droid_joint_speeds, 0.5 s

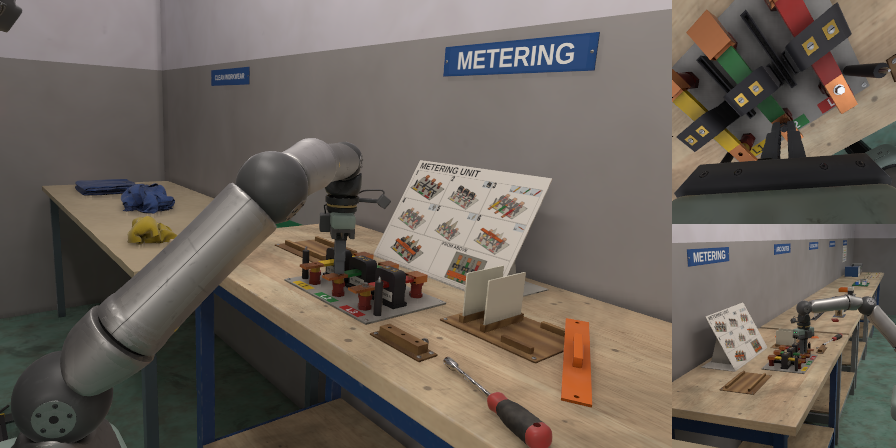R joints 21 43 67 74 -39 87 -108, 593 157 68, 0 0 -100, -52 -85 0, 9. Torso joints 363. Base. Camera -48 -696 385, 58 79 -21, 81 -59 4

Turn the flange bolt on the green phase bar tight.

[-0.18, -0.19, -0.45, -0.01, 0.31, -0.12, 1.92, 1.00, -0.002, 0.000, 0.000, 0.000]
